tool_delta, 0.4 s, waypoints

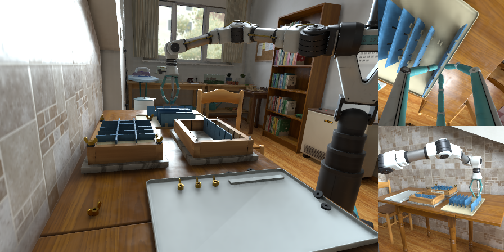R -97 195 1259, 0 100 0, -26 0 97, 24, tips 0 -18 200, 16 9 199, -16 9 199. Base. Camera 288, 1 26 97, 100 -5 0

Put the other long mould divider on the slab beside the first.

R501501532t500499499i501501500m500500500 B500500500
